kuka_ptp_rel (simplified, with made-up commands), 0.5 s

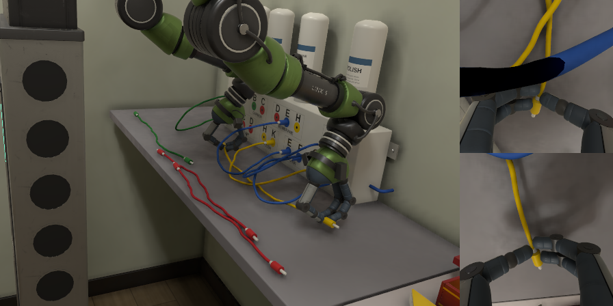R joints -1 1 70 -5 -110 4, 378 -242 21, 3 -12 -99, 100 0 3, 3, tips 0 -13 128, 12 4 130, -12 11 130. L joints -10 1 71 -7 -109 0, 377 198 20, 6 11 -99, -98 22 -4, 3, tips 0 13 127, 12 -4 130, -12 -11 130. Torso joints 821. Base. Camera -192 -847 436, 46 82 -34, 88 -46 9

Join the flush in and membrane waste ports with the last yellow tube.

R: PTP_REL {A1 -0.08, A2 -0.23, A3 0.83, A4 0.03, A5 -0.62, A6 0.02}
R: GRIP(0.0)
L: PTP_REL {A1 -0.08, A2 -0.18, A3 0.72, A4 0.03, A5 -0.56, A6 0.01}
L: GRIP(0.0)
L: SET_thumb({thumb_x 0.0, thumb_y 1.5, thumb_z 1.0})
L: SET_index({index_x 0.0, index_y -1.5, index_z 1.0})
L: SET_middle({middle_x 0.0, middle_y -1.5, middle_z 0.5})
